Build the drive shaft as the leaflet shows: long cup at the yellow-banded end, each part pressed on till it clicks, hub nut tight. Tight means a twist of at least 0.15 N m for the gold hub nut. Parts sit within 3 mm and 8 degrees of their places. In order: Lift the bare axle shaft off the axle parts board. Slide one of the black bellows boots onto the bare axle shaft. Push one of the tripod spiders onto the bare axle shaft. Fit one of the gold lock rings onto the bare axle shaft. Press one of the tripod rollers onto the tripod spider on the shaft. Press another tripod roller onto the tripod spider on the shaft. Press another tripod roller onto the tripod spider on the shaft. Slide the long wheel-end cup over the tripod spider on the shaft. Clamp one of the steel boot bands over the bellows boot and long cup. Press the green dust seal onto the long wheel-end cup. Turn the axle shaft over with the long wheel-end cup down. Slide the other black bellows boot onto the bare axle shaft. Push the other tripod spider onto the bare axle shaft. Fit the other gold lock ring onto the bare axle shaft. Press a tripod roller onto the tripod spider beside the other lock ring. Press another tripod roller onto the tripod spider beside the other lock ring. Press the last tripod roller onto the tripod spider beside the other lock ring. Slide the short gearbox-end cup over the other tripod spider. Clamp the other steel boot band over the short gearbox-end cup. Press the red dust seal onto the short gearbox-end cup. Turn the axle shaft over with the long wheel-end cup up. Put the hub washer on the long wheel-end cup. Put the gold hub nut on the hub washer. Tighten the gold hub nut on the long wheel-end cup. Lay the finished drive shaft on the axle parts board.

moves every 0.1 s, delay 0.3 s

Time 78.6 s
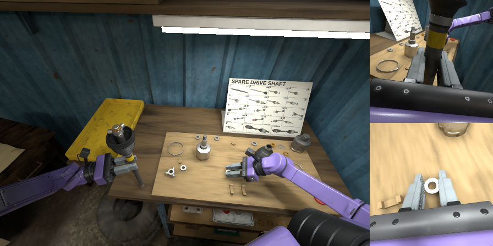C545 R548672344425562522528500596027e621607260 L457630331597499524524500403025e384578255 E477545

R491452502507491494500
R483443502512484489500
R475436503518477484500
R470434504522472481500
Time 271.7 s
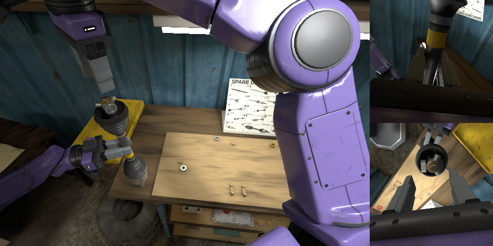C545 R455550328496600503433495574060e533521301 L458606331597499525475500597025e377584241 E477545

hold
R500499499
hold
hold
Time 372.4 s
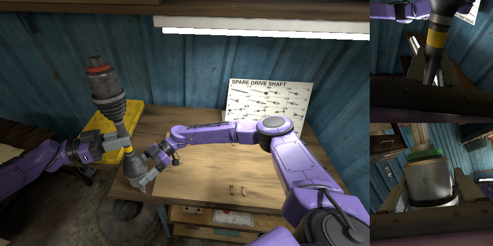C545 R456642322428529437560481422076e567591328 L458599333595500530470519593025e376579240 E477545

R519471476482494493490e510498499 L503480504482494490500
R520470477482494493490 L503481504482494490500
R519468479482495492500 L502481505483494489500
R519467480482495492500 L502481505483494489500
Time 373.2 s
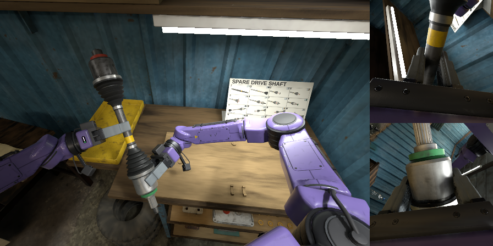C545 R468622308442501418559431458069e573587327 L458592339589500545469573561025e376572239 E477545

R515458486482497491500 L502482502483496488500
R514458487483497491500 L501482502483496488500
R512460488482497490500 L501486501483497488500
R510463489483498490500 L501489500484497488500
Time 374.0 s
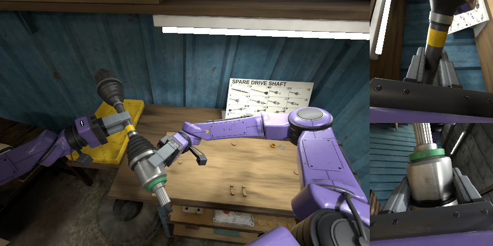C545 R477594302445475421538407503069e584580324 L459587342586501551490598515025e377566240 E477545

R500477495482500490500 L500506497483499488500
R498479496482501490500 L500509496483499487500
R496481497482501490500 L500510495483500488500
R495481498482502490500 L500510494483500488500
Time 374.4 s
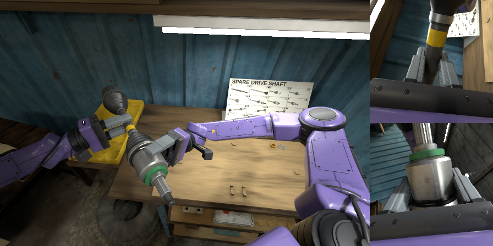C545 R478585301440464428524407527069e588578322 L460590342586501552505599490025e377566240 E477545

R493482499482502490500 L501510494483501488500
R492483500482503490500 L501511493482501488500
R490485502482503490500 L501511492482502489500
R488486503482503491500 L500511492482502489500
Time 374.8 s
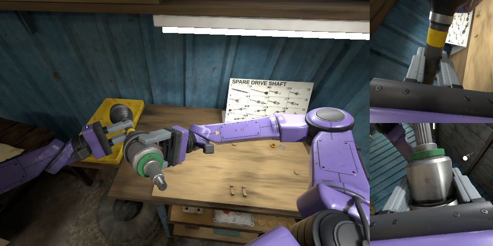C545 R476579302433457440511414549069e592577320 L460597341587501550519592466025e378567241 E477545

R487487505482504491500 L500511491482503489500
R486488506481504491500 L501511490482504489500
R487489507481505491500 L501510489481504490500
R487489509481505492500 L501509489481504491500
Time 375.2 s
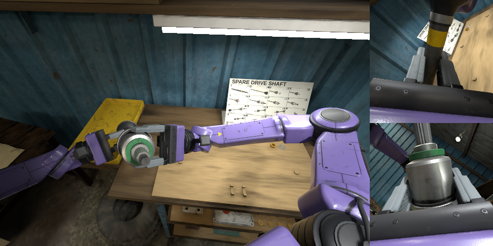C545 R471574306424454454503427569069e593577319 L460603339589501546529578444025e378568243 E477545

R487488510481505492500 L501506489481504491500
R486488511481505492500 L502504488481505491500
R486488512481506493500 L502502488481505491500
R487490513481506493500 L502502487481505492500
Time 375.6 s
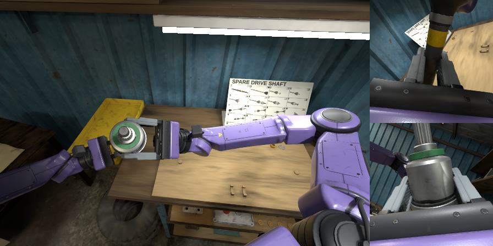C545 R466571311416454471500447585069e594577319 L461609335591501540533557424025e379568245 E477545

R488491515481506494500 L502501487480506493500
R489493516480506494500 L502501486480506493500
R490496516481506495500 L503501486481506493500
R492499515483505496500 L503502487482506494500
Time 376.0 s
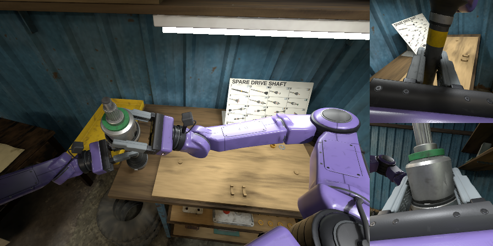C545 R460569317410458489503470595069e593577320 L461612332594501534532532411025e380568246 E477545

R494502511487504497500 L502503490487505495500
R497505506492503499500 L502505492492503497500
R499506500497501500500 L502506494497502498500
R501506497 L503506495
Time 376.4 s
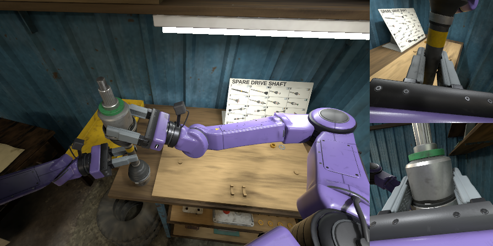C545 R457569325407465506509494599069e592577320 L461614328596501527527506404025e381567248 E477545

R501503496 L502503496
R501500496 L502500496
R500495496
hold
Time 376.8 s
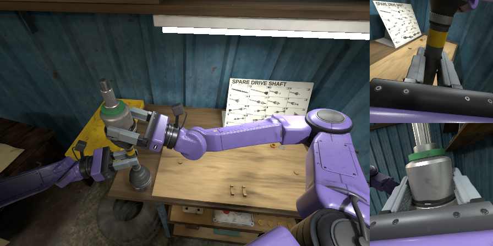C545 R456573326406467510510500599069e591579321 L461618327597501525525501403025e382568249 E477545

hold
hold
hold
R501495496 L502497496
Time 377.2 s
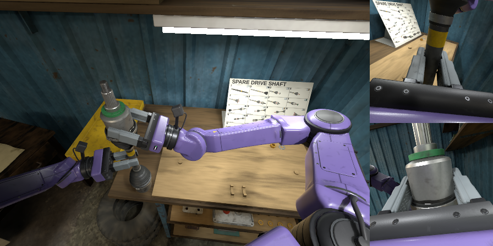C545 R456574326406467510510500599069e591579321 L461618328597500525525501403025e382569250 E477545

R501497496 L502499496
R501498496 L502500496
R501499497 L502502497
R500500498
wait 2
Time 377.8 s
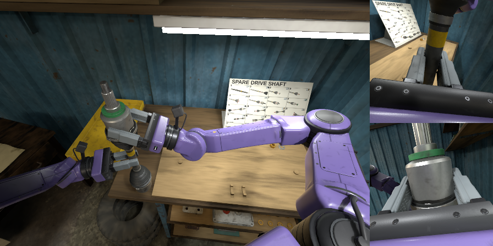C545 R456574327406467509510499599069e590579322 L461619328597500525525501403025e382569250 E477545

hold
R500498500500500500500
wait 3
R501500499500500500525
hold
hold
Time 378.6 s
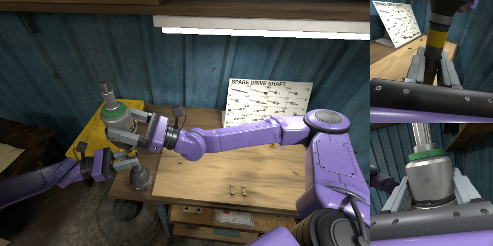C545 R456574327406467509510499599069e590579322 L461619328597500525525501403025e382570251 E477545

hold
R502500500 L501502499499500499500
R506501500
R514502498500500501500
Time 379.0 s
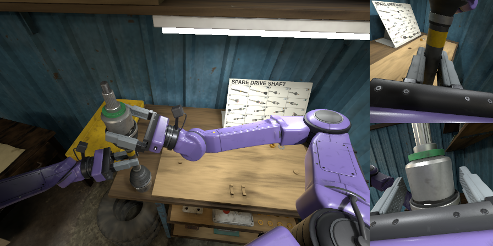C545 R455574327406466509510499599094e590579322 L461619328597500525525502403025e382570251 E477545

R528502497
R541502496
R550503496501500500500
R552512498504500498460
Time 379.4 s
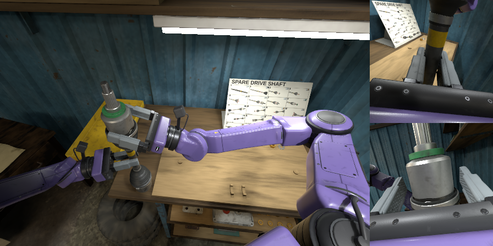C545 R457574326406466509510499599094e592579321 L461619328597500525525502403025e382570251 E477545

R549528502510499494460
R546545508516499491461
R544559512521499488500
R543566514523498486500
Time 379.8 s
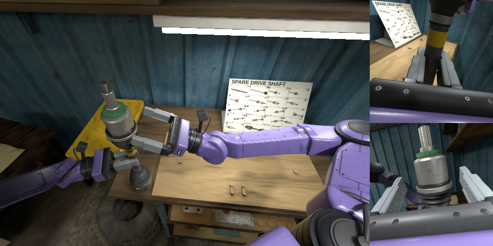C545 R473576325406466509511498599089e606579310 L461619328597500525525502403025e382570251 E477545

R544569515525497485500
R545569516527496485500
R548568517529495484500
R550567518531493483500
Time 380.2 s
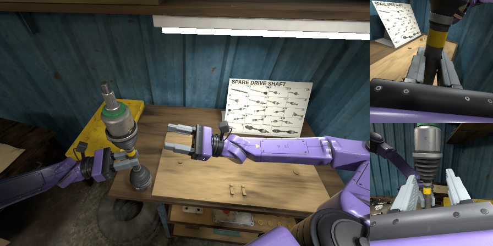C545 R489594329403477503509475596050e616579298 L461619328597500525525502403025e382570251 E477545

R552566520532492482500
R554564521533490481500
R557560522534487480500
R560556522535485479500
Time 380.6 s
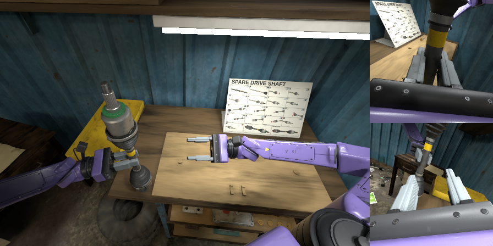C545 R505617334400496493497443582050e619580294 L461619328597500525525502403025e382569251 E477545

R562553524536482478500
R563549525536480477500
R564543526535477477500
R564536527533475476500
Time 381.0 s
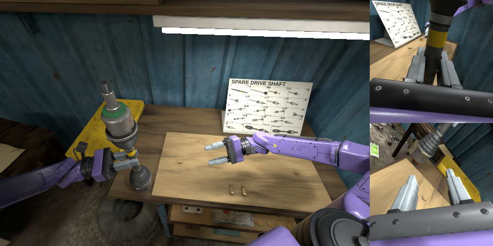C545 R524639342404523483471419552050e619580294 L461619328597500525525502403025e382569251 E477545

R565530528531474475500
R566525528528472475500
R566518529525470474500
R566512529522469473500
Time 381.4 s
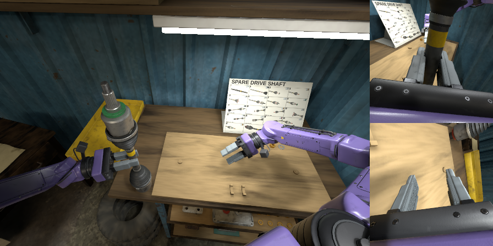C545 R546654350420556477442419505050e617580296 L461619328597500525525502403025e382569251 E477545

R567505530520468471500
R568500530517467470500e492498510
R568494531513466469500e490498512
R568487531508466468500e488497515
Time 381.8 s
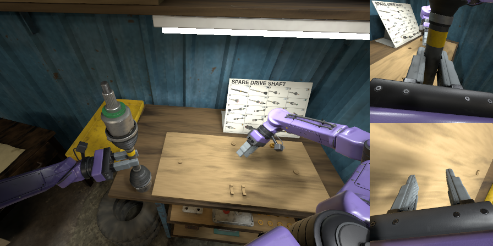C545 R569662360449583476428444459050e615579300 L461619328597500525525502403025e382569251 E477545

R569480531504467467500e485495517
R567475531501468466500e483496517
R564476530499470467500e484498517
R555484525498475471500
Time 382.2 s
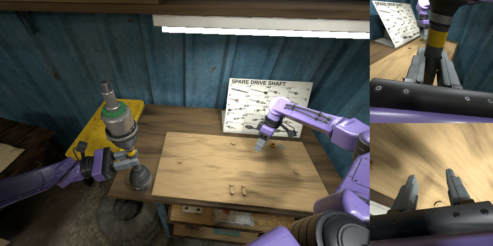C545 R593660370491597480438479425050e612577304 L461618328597500525525502403025e382569251 E477545

R541501517498483479500
R526514509499490487500
R514518504
R506514502
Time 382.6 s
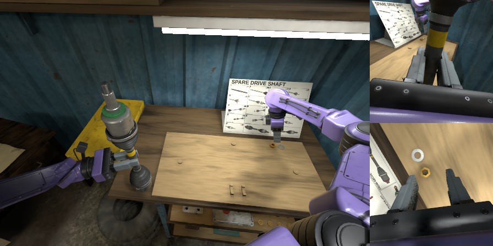C545 R615653380534593484464497407050e607577309 L461619328597500525525502403025e382570251 E477545

hold
hold
R500500500
hold
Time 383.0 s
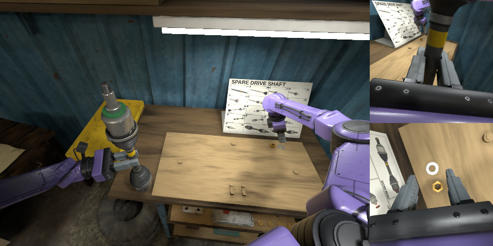C545 R622658382546588486472499404050e604579312 L461619328597500525525502403025e382570251 E477545

hold
R502503499
R504507499
R509516497
R513523496500499501500
R516528495
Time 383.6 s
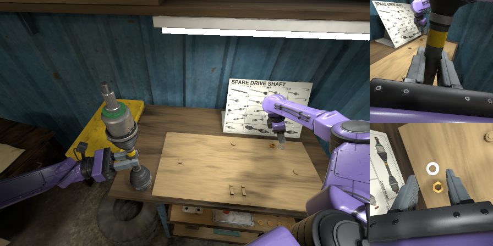C545 R622659382546588486472500404050e604579312 L461619328597500525525502403025e382570251 E477545

R516529495501499501500
R513524496
R510518497
R506511498
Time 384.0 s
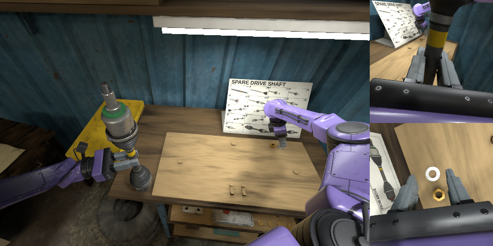C545 R625665381545588486472499404050e603581313 L461619328597500525525502403025e382570251 E477545

R503507499
hold
R501501500500500500460
R500501500500500500460
